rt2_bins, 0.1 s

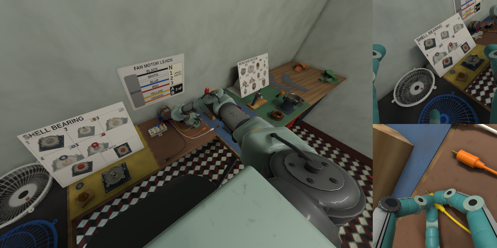R 571 -448 13, 3 -67 -74, -4 74 -67, 4, tips 0 -9 141, 10 0 143, -10 0 142. L 283 510 375, 80 -54 -25, -50 -84 21, 142, tips 0 82 147, 71 -41 147, -71 -41 147. Base. Head -33 48. Camera 91 -41 675, 57 -37 -74, -54 -84 0

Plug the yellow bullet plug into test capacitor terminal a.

0 129 128 139 131 126 126 250 128 128 128 128 128 128 129 128 128 128 128 128 128 128 128 0 128 128 128 128 128 128 128 128 128 128 128 128 128 128
